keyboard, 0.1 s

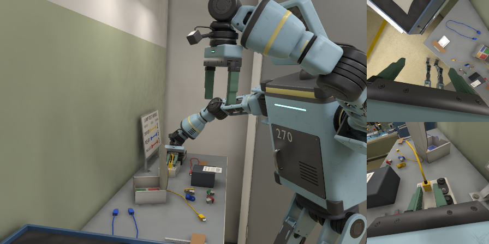R -42 481 1555, -13 47 -87, -99 0 15, 28. L 90 55 748, 0 100 0, -34 0 94, 110. Base. Camera 542, 1 16 99, 100 -5 0

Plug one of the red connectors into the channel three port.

R> d3 r7 w12
